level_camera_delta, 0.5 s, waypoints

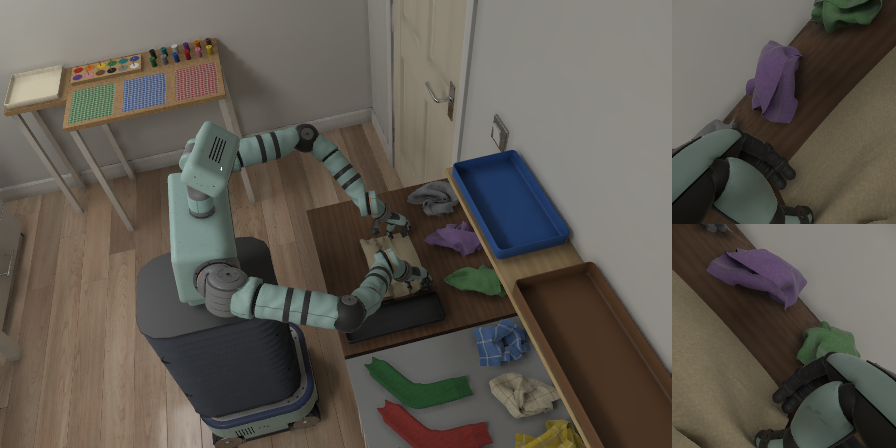R 123 1489 976, 0 100 0, 97 0 23, 28, tips 13 19 105, 18 59 105, 4 59 105. L 78 1489 1184, -3 100 0, -98 -3 -22, 27, tips 13 -19 104, 18 -59 105, 4 -59 105. Base. Camera 2262, -7 76 64, 100 9 0

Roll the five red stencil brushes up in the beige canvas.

R500500500500500500501t500500500i500500500m500500500 L500494499493499526503t500501500i500498500m500498500 B500500500
